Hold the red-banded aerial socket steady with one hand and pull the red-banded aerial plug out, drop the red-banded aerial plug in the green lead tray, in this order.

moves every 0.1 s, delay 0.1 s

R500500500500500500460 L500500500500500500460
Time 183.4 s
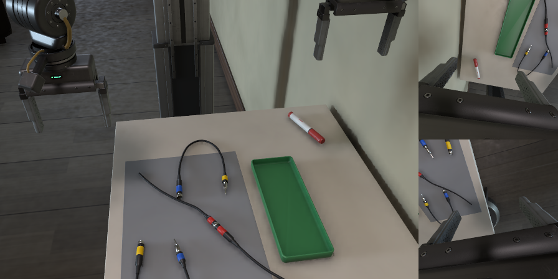C539 R434606391500600500401500486110e388525426 L558580409500600500401500486110e523476450

R508500498499498500460e506496498 L500500500500500500460
R520499494498496499460e514489496 L500500500500500500460
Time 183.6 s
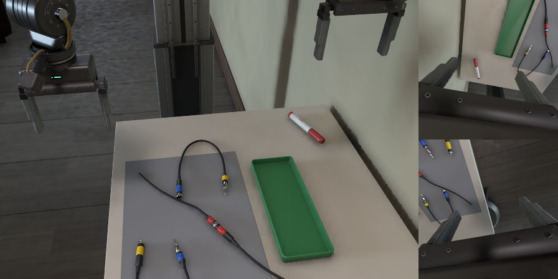C539 R434607391500600500401500485099e388525426 L558580409500600500401500486095e523476450

R536499489496492498460e526482493 L500500500500500500460
R550498484494489497460e538480491 L501500500500500500460
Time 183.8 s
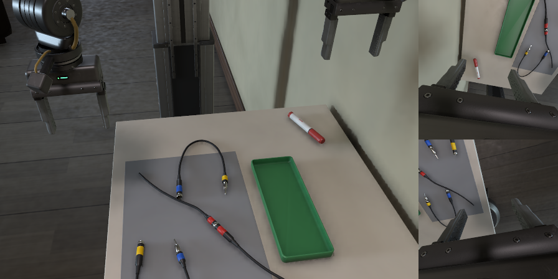C539 R440606389501600498402501481070e393522425 L558580409500600500401500486066e523476450

R559498481493486497468e547484492 L501500501500500500470
R563497480492486497500
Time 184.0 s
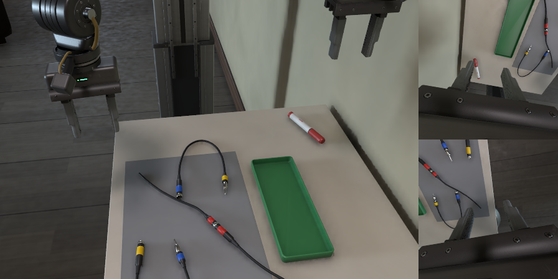C539 R451606385504600493404502472041e401518423 L558580409500600500401500486037e523476450

R563498480492485497500
R563499480492486496500 L500500500
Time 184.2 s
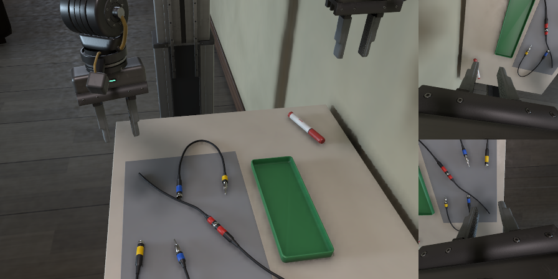C539 R463606381506599489407502463038e411518422 L558580409500600500401500486036e523476450

R563499480492485496500
R563499480492486496500
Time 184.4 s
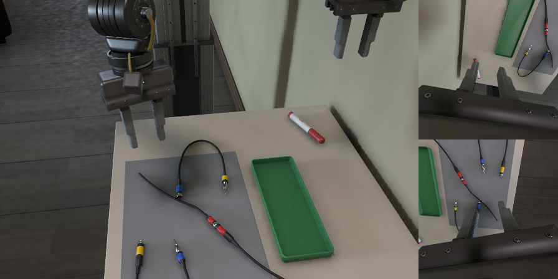C539 R474606378510598485411502455038e421519423 L558580409500600500401500486036e523476450

R563498481492486496500
R561498482492487497500
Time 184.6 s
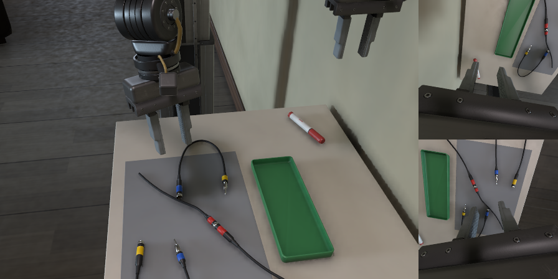C539 R486605374514597482416502446038e432520424 L558580409500600500401500486036e523476450

R552498485493488497500
R539499488494491498500
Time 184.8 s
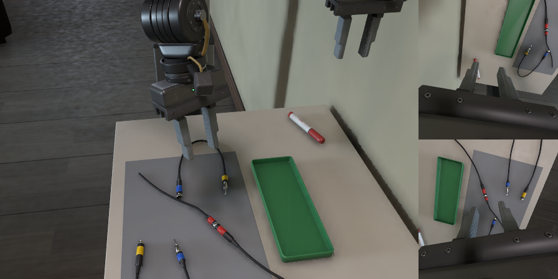C539 R497605371517596479420501439038e443521428 L558580409500600500401500486036e523476450

R522500492496495498500
R510500496
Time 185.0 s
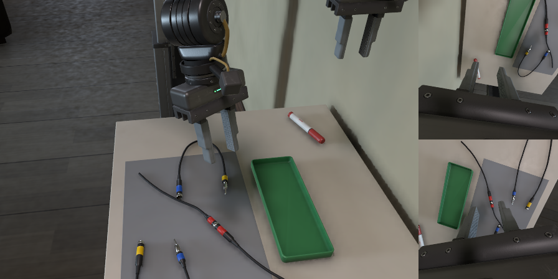C539 R502605369519595477423500436038e450522430 L558580409500600500401500486036e523476450

hold
hold
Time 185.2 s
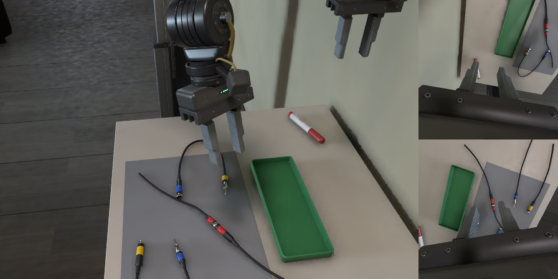C539 R503605369520595476423500436038e450522431 L558580409500600500401500486036e523476450

hold
L500501500
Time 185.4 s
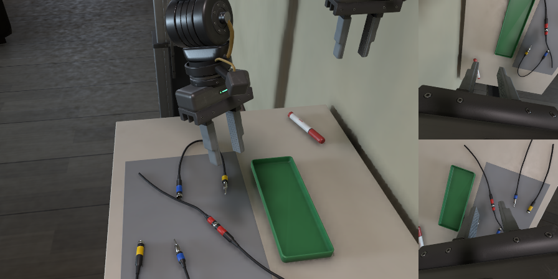C539 R503605369520595476423500436038e450522430 L558580409500600500401500486036e523476450

R500504501e500501500 L500504500e500504500
R500509500e500507500 L500509500e500510500
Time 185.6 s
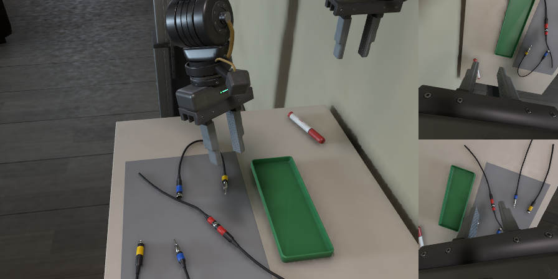C539 R503605369520595476423500436038e450522430 L558581409500600500401500486036e523477450

R500516500e500515500 L500516500e500517501
R499522499e500522500 L500522500e500522501
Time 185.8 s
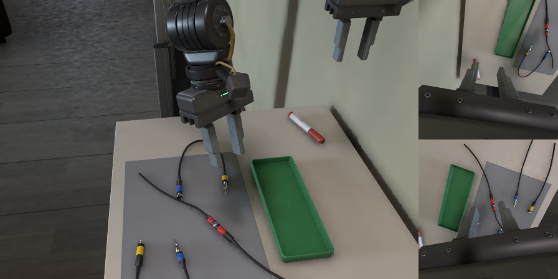C539 R503608369520595476423500436038e450525430 L558583409500600500401500486036e523480450

R500528500e501527501 L500528500e500526499
R500529500e502527501 L500528500e500526498
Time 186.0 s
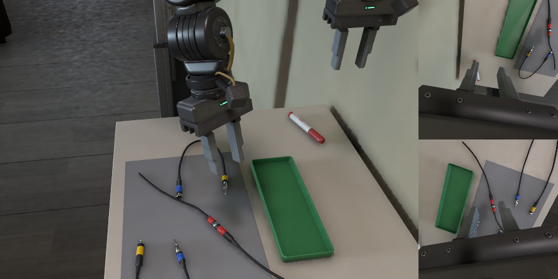C539 R503613369520595476423500436038e450530430 L558588409500600500401500486036e523484450

R501525501e502523501 L500525500e500524499
R500520500e500520500 L500520500e500520500
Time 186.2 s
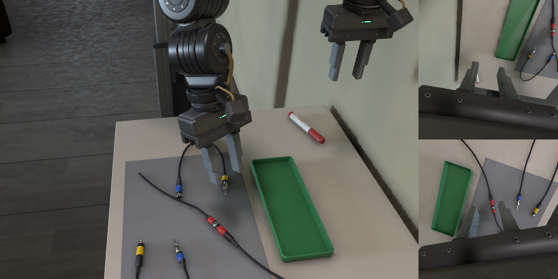C539 R503618369520595476423500436038e451535431 L558594409500600500401500486036e523489449

R500518501500499500500e500519500 L500519501e500520501
R499521500e500522500 L500520501e500521501
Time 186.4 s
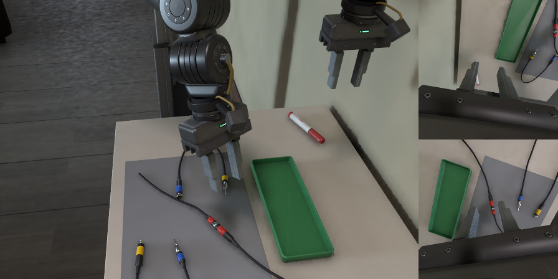C539 R503622369520595476423500436038e451538431 L558597409500600500401500486036e523493449

R499523500e500523500 L500523500e500523500
R500523500e500523500 L500523500e500523500
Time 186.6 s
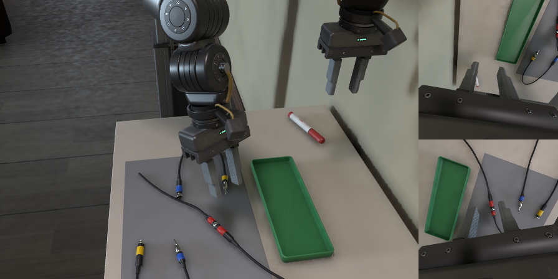C539 R503626369520595476424500435038e451543431 L558601409500600500401500486036e523497449

R501521500e500521500 L500521500e500521500
R500521500e500522500 L500521500e500521501
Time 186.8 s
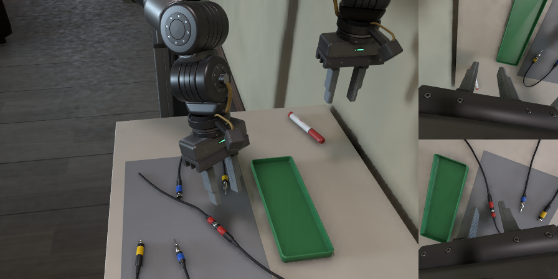C539 R503630369520595476424500435038e451547431 L558606409500600500401500486036e523501449

R500521501e500522500 L500521500e500522501
R500523501e500523500 L500523501e500524500
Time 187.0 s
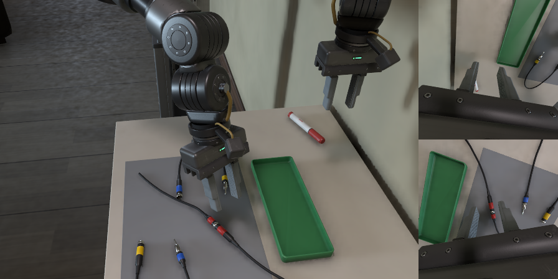C539 R503634369520595476424500435038e451551431 L558610409500600500401500486036e523506449

R500523500e500523500 L500523500e500523500
R500523500e500523500 L499523500e500523500
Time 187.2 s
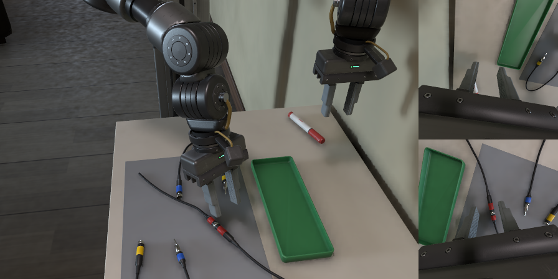C539 R503639369520595476424500435038e451555431 L558614409500600500401500486036e523510449

R500522500e500522500 L500522500e500522500
R500520500e500520500 L500520500e500521501
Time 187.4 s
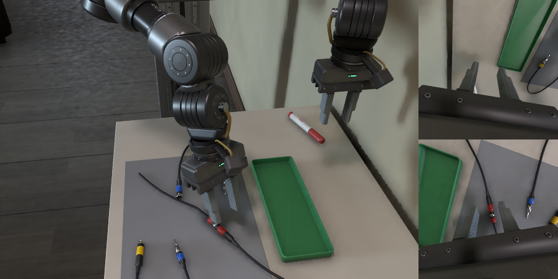C539 R503643369520595476424500435038e451559431 L558618409500600500401500486036e523514449

R500515500e498518498 L500516501e500518502
R500509500e498511498 Le500511502
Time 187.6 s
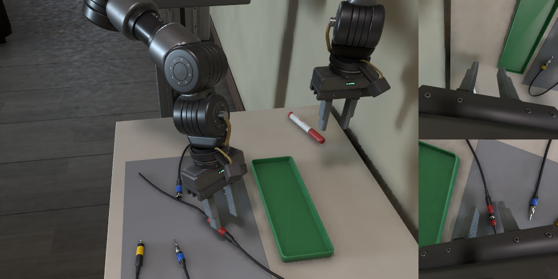C539 R503647369520595476424500435038e451563431 L558622409500600500401500486036e523518450

hold
L500500500
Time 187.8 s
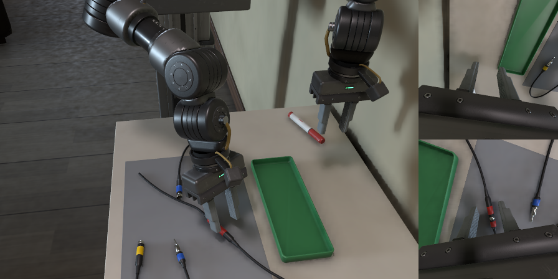C539 R503647368520595476424500435038e450564430 L558622409500600500401500486036e523519450

hold
hold
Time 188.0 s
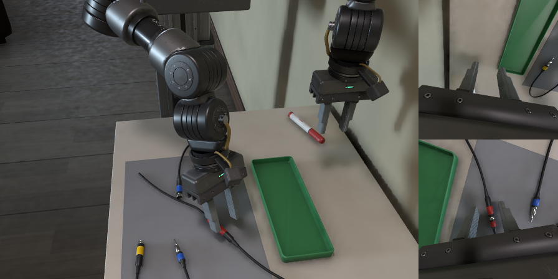C539 R503647369520595476424500435038e450564430 L558622409500600500401500486036e523519450

hold
R500509500
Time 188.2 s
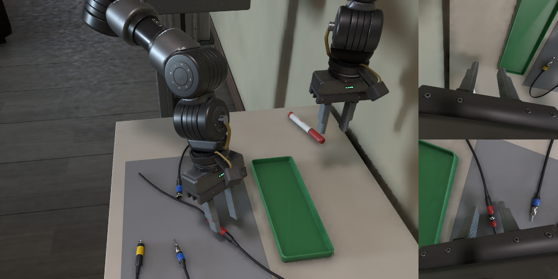C539 R503647369520595476424500435038e450564430 L558623409500600500401500486036e523519450

R500518500
R501524500
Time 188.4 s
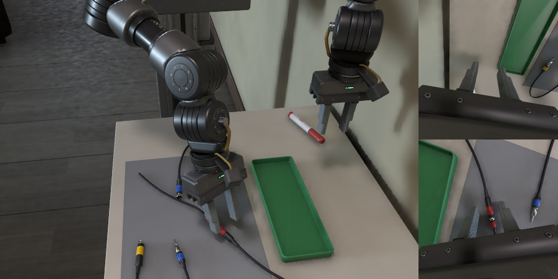C539 R503650369520595477424500435038e451566431 L558623409500600500401500486036e523519450

R501521499500501500500
R501514500
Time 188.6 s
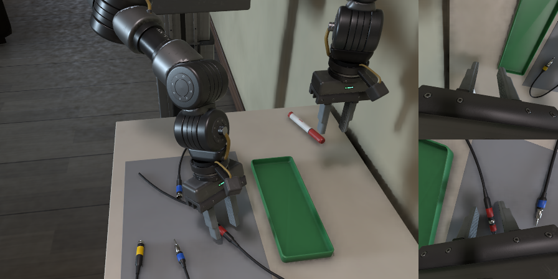C539 R503654369520595477424500435038e454570433 L558623409500600500401500486036e523519450

hold
hold
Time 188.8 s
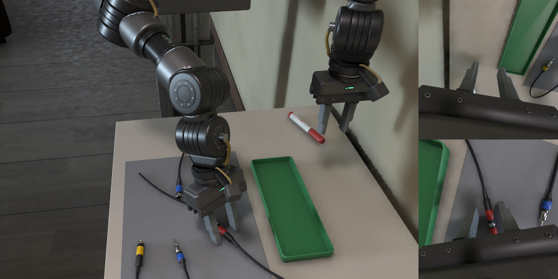C539 R503656369520595476423500436038e455571434 L558623409500600500401500486036e523519450

hold
R500500500500500500462
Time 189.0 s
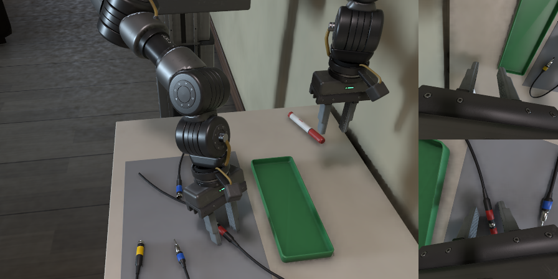C539 R503656369520595476423500436038e455571434 L558623409500600500401500486036e523519450

hold
R500500500
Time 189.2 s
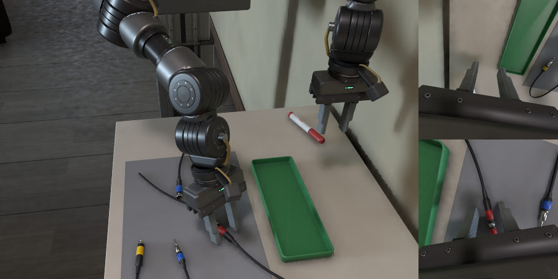C539 R503656368520595476423500436025e456571434 L558623409500600500401500486036e523519450

hold
hold
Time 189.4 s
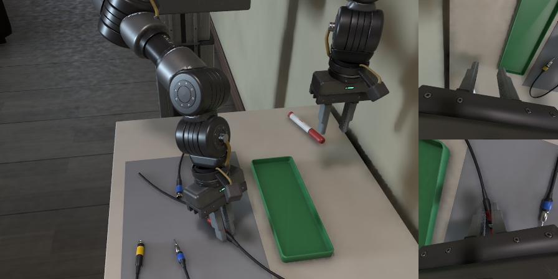C539 R503656368520595476423500436012e455571434 L558623409500600500401500486036e523519450

hold
R500493500500501499500 L498500498499500501500
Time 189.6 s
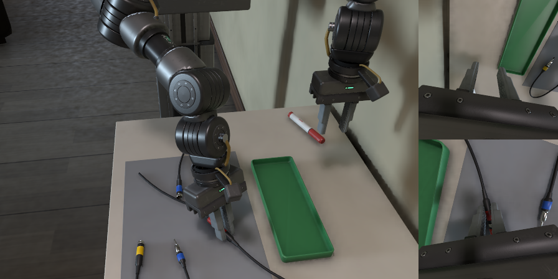C539 R503656368520595476423500436011e455571434 L558623409500600500401500486036e523519450

R501481500501502497500 L495499495499500503500
R501465500502503495500 L490499490498500505500e504505497
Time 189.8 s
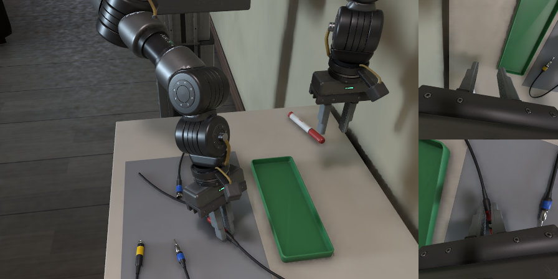C539 R503654368521595476423501437011e453569432 L557623408499600499401499486036e523519450

R501452501504504493500 L486498486497500507500e504508496
R503447499505506491500 L483499483496499509500e505510495
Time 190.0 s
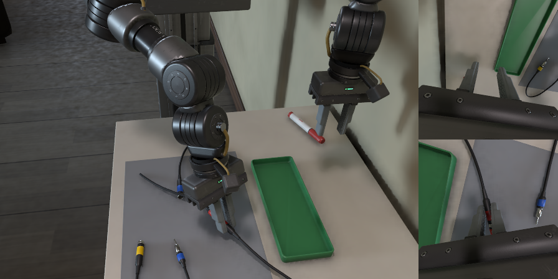C539 R504645368524594477421506439011e448564429 L555623406494600498401494486036e524520449

R508452497505507489500 L481498479495499511500e509509495
R512465495506509487500 L480498477494499512500e511511494
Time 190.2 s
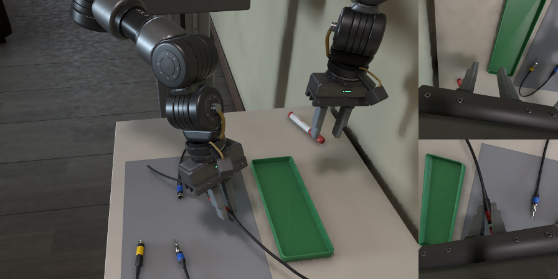C539 R504636368529593479419513443011e444558428 L551622402488599495402488485036e526522448

R514480496507510485500 L480498476494500512500e512512494
R512490495508511483500 L479498476494499512500e512512494
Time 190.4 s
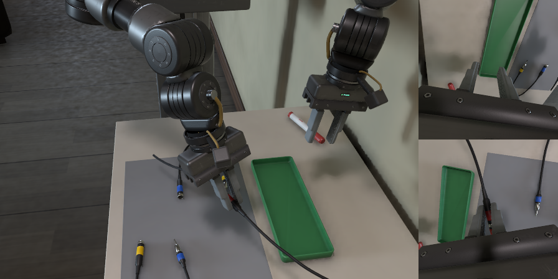C539 R507631367537591481417523449011e443558427 L548622398481598491403479486036e528524447

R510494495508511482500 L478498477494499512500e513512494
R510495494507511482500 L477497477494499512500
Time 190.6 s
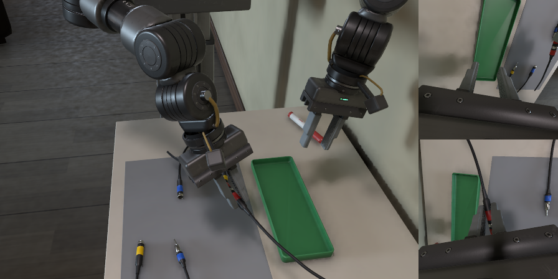C539 R510630366546587483417535456011e439559426 L544621393473595487405471486036e530526446

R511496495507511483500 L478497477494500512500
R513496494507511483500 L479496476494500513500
